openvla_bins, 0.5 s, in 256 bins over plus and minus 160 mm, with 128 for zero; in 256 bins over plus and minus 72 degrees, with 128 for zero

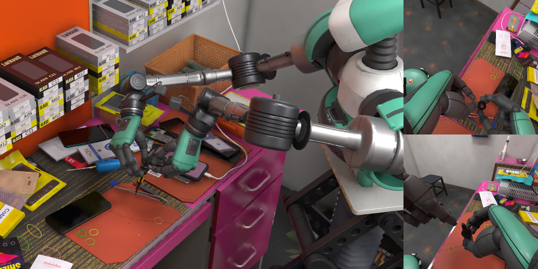R -152 88 1703, 36 91 22, -55 40 -74, 16, tips 14 32 124, 24 63 125, 7 62 125, -10 43 56, -22 42 51. L -113 75 1663, -70 29 65, -7 -94 34, 0, tips 15 -39 124, 16 -55 125, 7 -44 74, -10 -40 65, -22 -39 59. Camera 1240, 8 -80 -60

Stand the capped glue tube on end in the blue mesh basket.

130 115 137 124 143 138 3 128 128 128 128 128 128 128 128 128 128 128 128 128 128 128 141 121 83 128 128 128 20 128 136 128 127 121 128 128 128 128 128 128 128 128 128 128
